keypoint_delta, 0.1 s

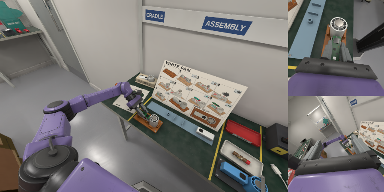R 276 114 54, -58 7 81, 77 36 53, 94. L 2 577 406, 62 63 -47, -60 0 -80, 27. Base. Camera 1544, 0 72 70, 100 0 0

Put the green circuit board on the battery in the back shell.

R500500501 L500501500503500504497500497
